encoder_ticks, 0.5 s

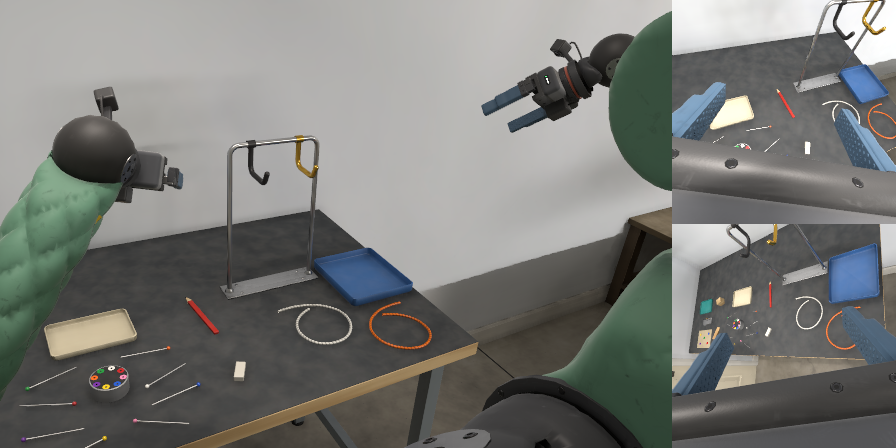R joints 28 67 9 128 -95 82 43, 633 -431 1387, 68 39 -62, 14 -90 -41, 110. L joints 49 45 -26 124 -124 75 18, 780 205 1320, 74 -45 -49, -55 -83 -6, 110. Torso joints 789. Camera -50 469 1678, 71 -55 -44, -58 -81 8
2371,2814,2149,3507,970,2977,2538,110,2608,2558,1749,3457,632,2896,2248,110,789

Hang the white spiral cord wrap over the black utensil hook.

2370,2815,2152,3509,971,2977,2539,110,2647,2464,1642,3357,662,2890,2129,104,789
